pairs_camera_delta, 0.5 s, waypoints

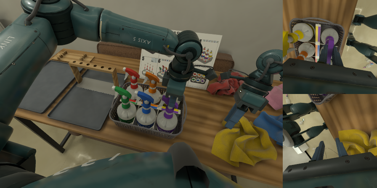R 296 94 448, -28 86 43, 49 -26 83, 34. L 111 27 476, 1 67 74, -35 69 -63, 14. Base. Head 15 48. Camera 1377, 0 -67 -74

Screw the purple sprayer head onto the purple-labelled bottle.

R: position x=-37 y=-15 z=+46 rotation rx=-1.6 ry=+22.4 rz=+40.8 | L: position x=+0 y=-8 z=-8 rotation rx=+0.0 ry=-4.0 rz=-4.5 grip=+22 | base forward=+0 left=+0 turn_left=+0.0
